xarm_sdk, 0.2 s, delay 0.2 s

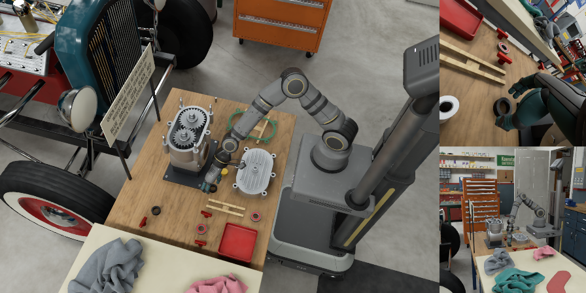R 483 211 745, 0 0 -100, 50 87 0, 47, tips 13 10 104, 20 70 106, 6 69 105. Base. Camera 273 860 2028, 15 -54 -83, -96 -28 1
arm.set_servo_cartesian([482.5, 210.7, 744.8, -179.9, -0.1, 150.0])
arm.set_gripper_position(498)
arm.move_thumb(12.7, 9.6, 104.4)
arm.move_index(19.6, 69.7, 105.6)
arm.move_middle(5.6, 69.3, 105.1)
base.move(0.0, 0.0, 0.0)

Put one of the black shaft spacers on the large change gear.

arm.set_servo_cartesian([482.3, 210.6, 732.9, -179.8, -0.2, 150.0])
arm.set_gripper_position(356)
arm.move_thumb(12.8, 16.8, 104.5)
arm.move_index(19.6, 62.4, 105.6)
arm.move_middle(5.5, 61.3, 105.2)
base.move(-0.1, 0.0, 0.0)
